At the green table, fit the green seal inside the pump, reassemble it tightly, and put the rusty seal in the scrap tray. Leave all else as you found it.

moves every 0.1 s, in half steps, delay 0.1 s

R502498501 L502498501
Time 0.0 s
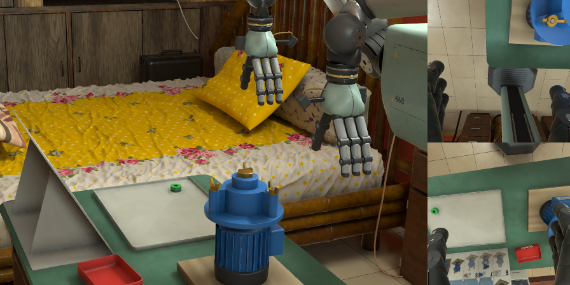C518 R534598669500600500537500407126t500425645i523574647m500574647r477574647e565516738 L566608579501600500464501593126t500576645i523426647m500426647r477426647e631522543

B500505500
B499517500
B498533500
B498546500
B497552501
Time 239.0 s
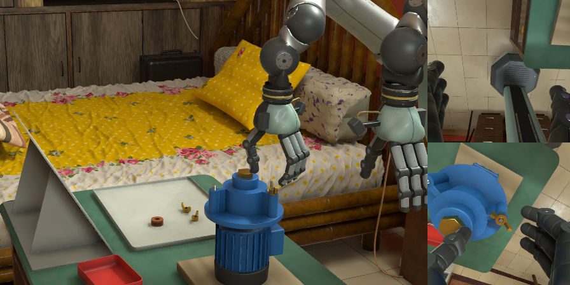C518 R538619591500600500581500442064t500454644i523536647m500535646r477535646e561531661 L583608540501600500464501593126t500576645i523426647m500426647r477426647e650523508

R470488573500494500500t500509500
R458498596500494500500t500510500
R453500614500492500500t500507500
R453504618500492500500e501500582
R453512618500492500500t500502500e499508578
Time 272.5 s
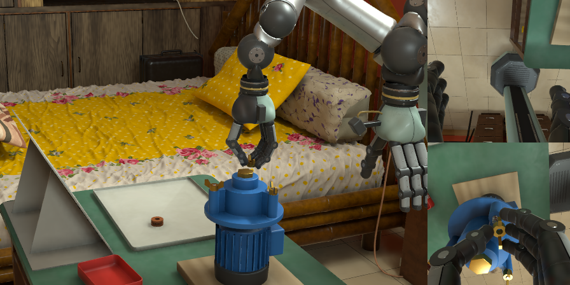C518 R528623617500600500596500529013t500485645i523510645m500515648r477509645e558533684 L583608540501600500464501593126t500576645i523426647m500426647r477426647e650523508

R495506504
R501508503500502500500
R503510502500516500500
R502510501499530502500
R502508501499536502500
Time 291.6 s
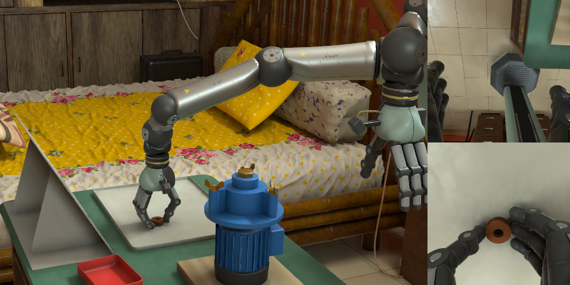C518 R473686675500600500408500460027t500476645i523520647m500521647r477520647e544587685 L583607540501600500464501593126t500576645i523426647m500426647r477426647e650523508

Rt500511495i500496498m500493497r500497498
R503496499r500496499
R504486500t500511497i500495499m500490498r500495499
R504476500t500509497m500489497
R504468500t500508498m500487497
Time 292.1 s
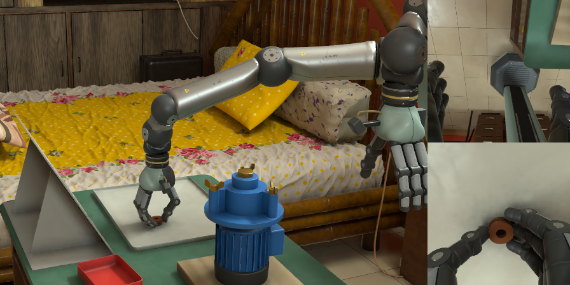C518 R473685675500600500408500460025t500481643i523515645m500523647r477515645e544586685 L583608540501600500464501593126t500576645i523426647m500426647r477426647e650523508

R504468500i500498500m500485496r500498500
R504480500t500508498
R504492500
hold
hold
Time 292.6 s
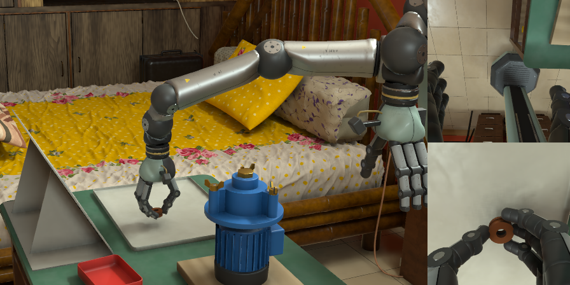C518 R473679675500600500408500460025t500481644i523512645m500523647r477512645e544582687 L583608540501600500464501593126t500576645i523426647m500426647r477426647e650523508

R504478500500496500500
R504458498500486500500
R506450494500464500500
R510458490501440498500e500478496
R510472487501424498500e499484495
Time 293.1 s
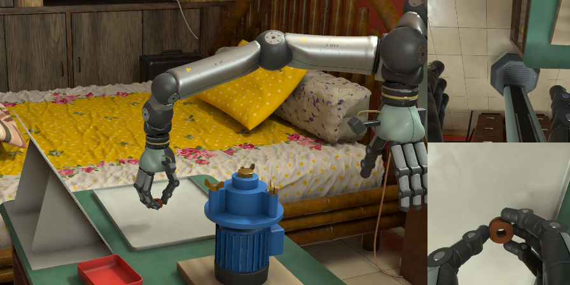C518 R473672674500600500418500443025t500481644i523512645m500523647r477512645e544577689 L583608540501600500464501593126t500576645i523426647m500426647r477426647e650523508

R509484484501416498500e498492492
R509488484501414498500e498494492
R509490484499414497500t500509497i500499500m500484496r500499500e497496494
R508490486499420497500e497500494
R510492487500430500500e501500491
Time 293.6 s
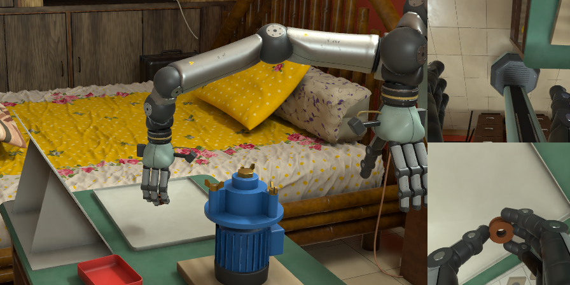C518 R475668670500600500483500402025t500481644i523512645m500523648r477512645e544573689 L583608540501600500464501593126t500576645i523426647m500426647r477426647e650523508

R506492490500444500500
R506494494500462500500
R505496496500480500500
hold
hold
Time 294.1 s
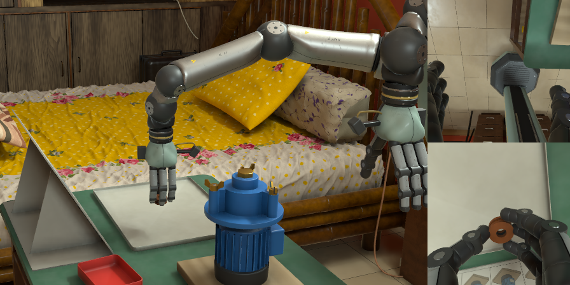C518 R476667668500600500521500402024t500481644i523511645m500523648r477511645e545571690 L583608540501600500464501593126t500576645i523426647m500426647r477426647e650523508

hold
B500499504
B499494516
B499486533
Ri500499500m500484495 B498480548
B498476558
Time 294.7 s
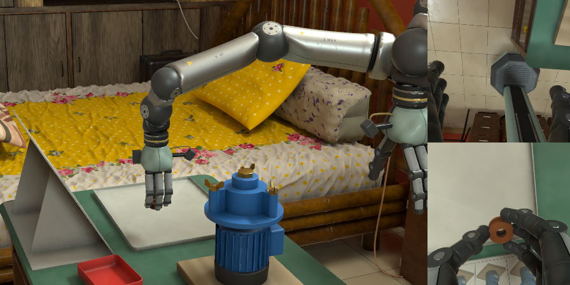C518 R472667657500600500527500404024t500481644i523511645m500523648r477511645e541571686 L589608538501600500457500590126t500576645i523426647m500426647r477426647e656523510

B498474564
B499474564
B498476559
B498480550
Rm500483494r500499500 B499487535
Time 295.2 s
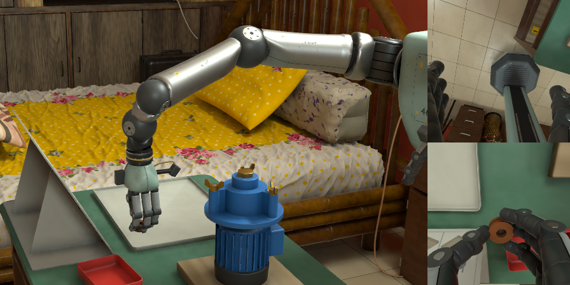C518 R466667625500600500549500413024t500481644i523510645m500523648r477511645e527572668 L607608535501600500438501578126t500576645i523426647m500426647r477426647e679523523

B500493518
hold
hold
hold
hold
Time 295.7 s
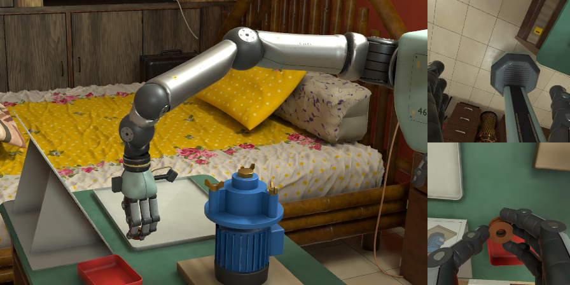C518 R466667618500600500553500415024t500481644i523510645m500523648r477511645e524572662 L611608535501600500434501575126t500576645i523426647m500426647r477426647e685523527

hold
hold
hold
R497484490497500505500
R489474475492500512500e500496506
R480480457487500522500e498504510
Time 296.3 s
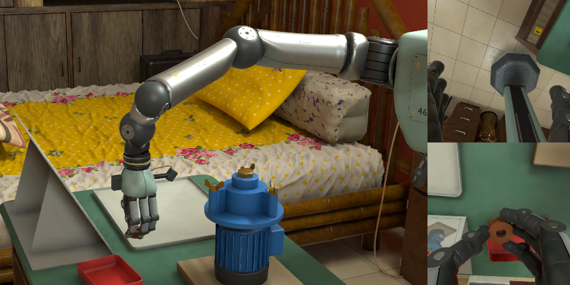C518 R465665616497600498552500415024t500481644i523510645m500523648r477511645e524571663 L611608535501600500434501575126t500576645i523426647m500426647r477426647e685523527

R468498443483498530500
R464520436482498531500
R467538436480500530500
R480546457486500520500
R491540484493500511500
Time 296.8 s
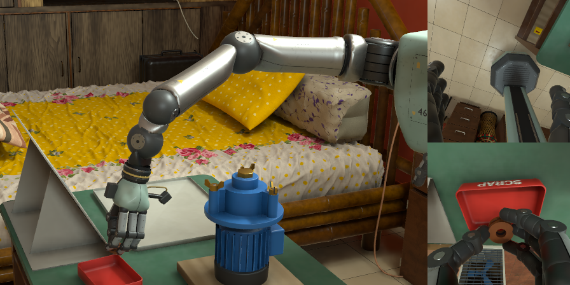C518 R456669601474595483553500415024t500481644i523510645m500523648r477511645e523575666 L611608535501600500434501575126t500576645i523426647m500426647r477426647e685523528

R499522496
hold
hold
R503498503
hold
hold
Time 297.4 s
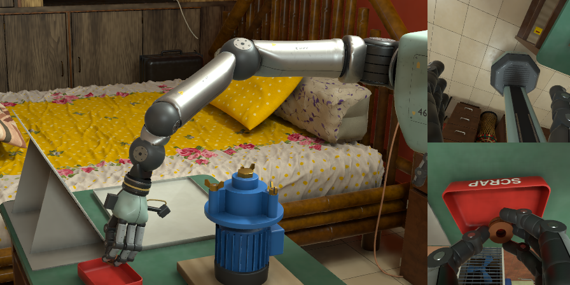C518 R455674599471594482553500415024t500481644i523510645m500523648r477511645e522578666 L611607535501600500434501575126t500576645i523426647m500426647r477426647e685523528

R501498502
R501498502
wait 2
R493508495
R487520490500502500500
R491528492
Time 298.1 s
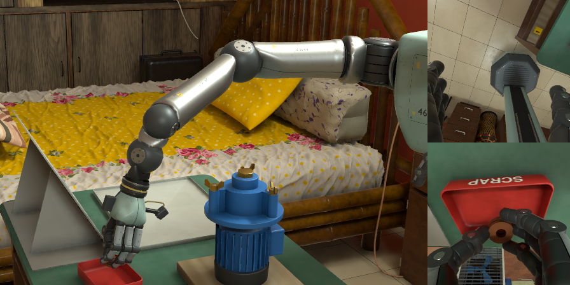C518 R454675599471594482552500415024t500481644i523510645m500523648r477511645e523579664 L611607535501600500434501575126t500576645i523426647m500426647r477426647e685523528

R495532497
R500532500
R503528503
R501516502
R503504500
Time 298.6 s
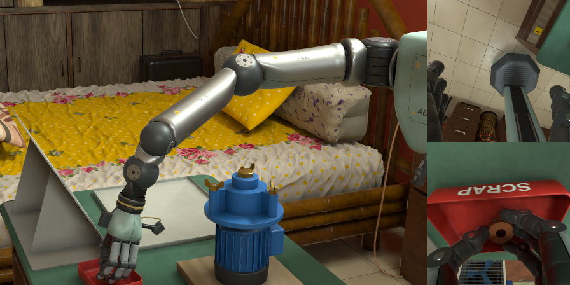C518 R452684598471594482552500415024t500481644i523510644m500523648r477511645e524586659 L611608535501600500434501575126t500576645i523426647m500426647r477426647e685523528

Rt500509498m500482494
hold
Rt500507498m500487495
Rt500503499m500496499
Rt500500499m500501500
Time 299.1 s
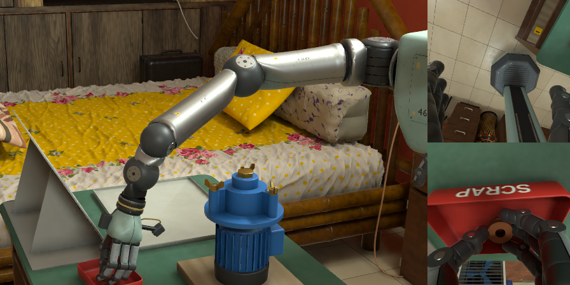C518 R452684598471594482552500415025t500480645i523509644m500522647r477511645e524587659 L611608535501600500434501575126t500576645i523426647m500426647r477426647e685523528

Ri500501500m500501500r500501500
Rt500499499i500502500m500501500r500502500
Rm500501500
Rt500497500i500505501m500503500r500504500
Rt500493500i500513502m500505499r500510501
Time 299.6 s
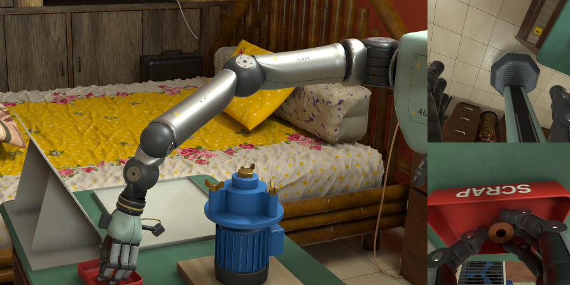C518 R452684598471594482552500415029t500478644i523510644m500525648r477512645e524587659 L611608535501600500434501575126t500576645i523426647m500426647r477426647e685523528

Rt500490500i500522502m500507499r500515501
Rt500488500i500527501m500508499r500517501
Rt500488501i500529501m500509500r500516501
Ri500525500m500506500
Rt500495500i500519500m500502500
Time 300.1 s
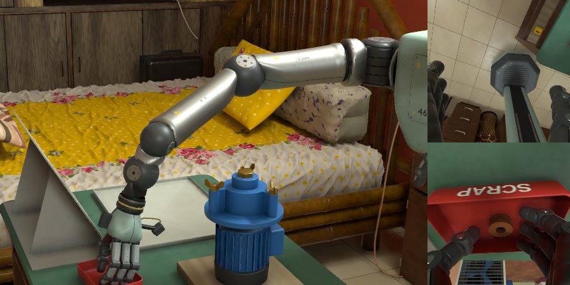C518 R452684598471594482552500415052t500465645i523537645m500535647r477532646e524587659 L611607535501600500434501575126t500576645i523426647m500426647r477426647e685523528

hold
R503498500i500505501
R506484500i500500501
R508462504i500496502
R514436504i500490501
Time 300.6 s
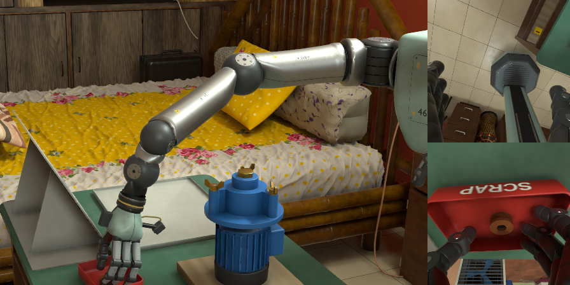C518 R453682598471594482552500415057t500462645i523549646m500536647r477536647e524586659 L611608535501600500434501575126t500576645i523426647m500426647r477426647e685523528

R518420506i500488501
R526408507i500490500e498438528
R533400509
R533404509
R531418508
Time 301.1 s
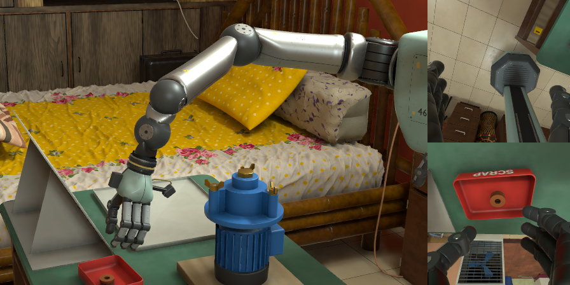C518 R459659599470594482552500415057t500462645i523537647m500536647r477536647e522571669 L611608535501600500434501575126t500576645i523426647m500426647r477426647e685523528

R526440507
R517458504
R510476502
hold
hold
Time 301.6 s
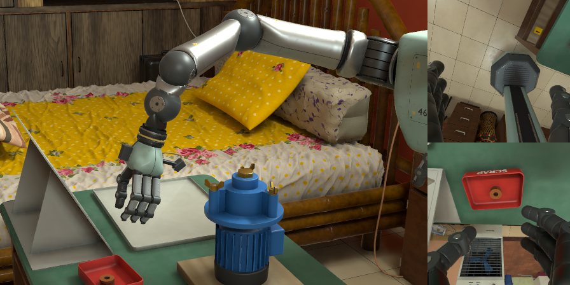C518 R463646601471594482552500415057t500462645i523536647m500536647r477536647e523563675 L611608535501600500434501575126t500576645i523426647m500426647r477426647e685523528

hold
hold
hold
hold
hold
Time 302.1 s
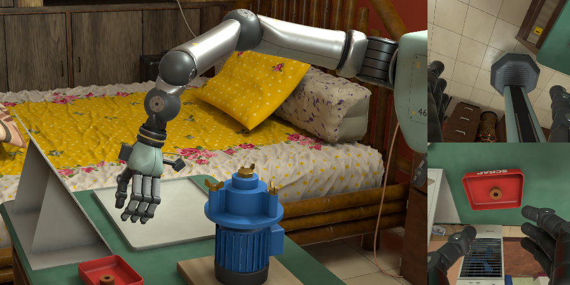C518 R463647601471594482552500415057t500462645i523536647m500536647r477536647e523563675 L611608535501600500434501575126t500576645i523426647m500426647r477426647e685523528

hold
hold
hold
hold
hold
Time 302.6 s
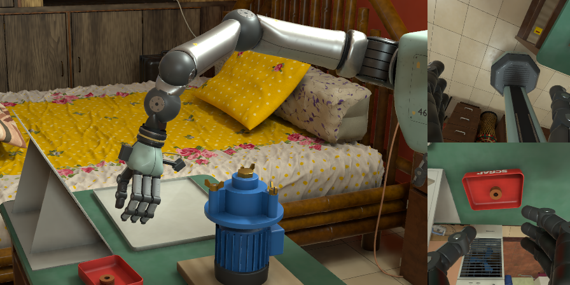C518 R463647601471594482552500415057t500462645i523536647m500536647r477536647e523563675 L611608535501600500434501575126t500576645i523426647m500426647r477426647e685523528

done
